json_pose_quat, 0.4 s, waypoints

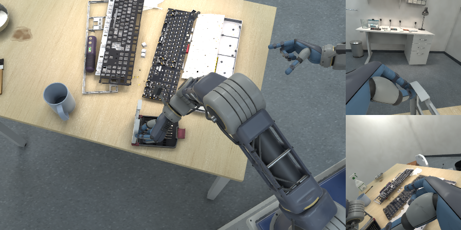R 635 -82 296, 12 96 -25, 98 -16 -13, 61, tips 13 -11 103, 13 89 104, 5 37 62, -9 33 55. L 688 373 135, 44 68 -59, 84 -54 0, 0, tips 14 -33 105, 14 -44 106, 5 -37 58, -8 -35 52. Camera 337 449 1120, 33 -19 -92, -49 -87 0
{"right": {"position": [0.635, -0.082, 0.296], "rotation": [0.433, -0.626, -0.483, -0.432], "gripper": 0.061, "thumb": [0.013, -0.011, 0.103], "index": [0.013, 0.089, 0.104], "middle": [0.005, 0.037, 0.062], "ring": [-0.009, 0.033, 0.055]}, "left": {"position": [0.688, 0.373, 0.135], "rotation": [0.218, -0.783, -0.426, -0.398], "gripper": 0.000, "thumb": [0.014, -0.033, 0.105], "index": [0.014, -0.044, 0.106], "middle": [0.005, -0.037, 0.058], "ring": [-0.008, -0.035, 0.052]}}

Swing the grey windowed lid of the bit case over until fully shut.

{"right": {"thumb": [0.013, -0.010, 0.103], "index": [0.014, 0.089, 0.104]}, "left": {"position": [0.679, 0.358, 0.129], "rotation": [0.220, -0.780, -0.425, -0.403], "thumb": [0.014, -0.037, 0.104], "index": [0.015, -0.041, 0.105]}}
